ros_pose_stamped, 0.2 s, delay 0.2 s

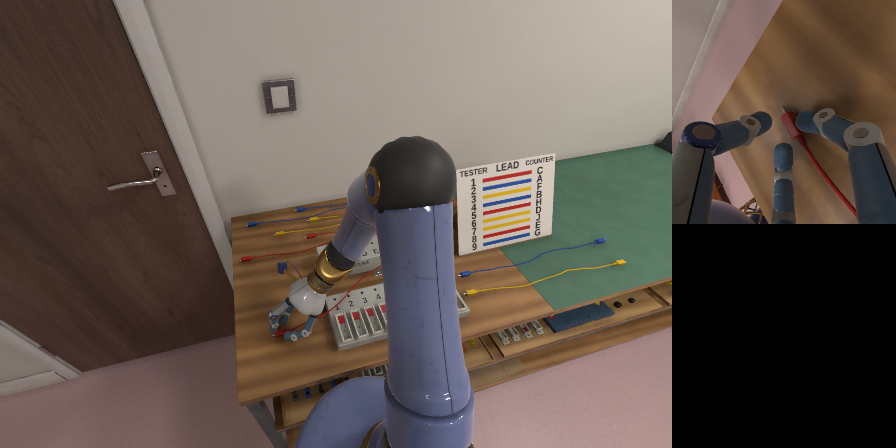R 387 162 835, -12 63 -77, 13 -76 -64, 26, tips 0 -21 147, 19 10 147, -19 10 146. Base. Head -15 44. Camera 19 130 1509, 70 -19 -69, -26 -97 0
pose: {position: {x: 0.3872, y: 0.1617, z: 0.8350}, orientation: {x: -0.937, y: -0.083, z: 0.032, w: 0.338}}
gripper: {position: 0.0260}
thumb: {thumb_x: 0.0000, thumb_y: -0.0208, thumb_z: 0.1466}
index: {index_x: 0.0185, index_y: 0.0102, index_z: 0.1465}
middle: {middle_x: -0.0186, middle_y: 0.0102, middle_z: 0.1464}
base: {forward: 0.0000, left: 0.0000, turn_left: 0.000}
head: {pan: -0.264, tilt: 0.767}

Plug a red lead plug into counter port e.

pose: {position: {x: 0.3865, y: 0.1637, z: 0.8255}, orientation: {x: -0.937, y: -0.082, z: 0.030, w: 0.338}}
thumb: {thumb_x: 0.0000, thumb_y: -0.0211, thumb_z: 0.1459}
index: {index_x: 0.0184, index_y: 0.0102, index_z: 0.1466}
middle: {middle_x: -0.0184, middle_y: 0.0102, middle_z: 0.1465}
base: {forward: 0.0002, left: 0.0000, turn_left: 0.000}
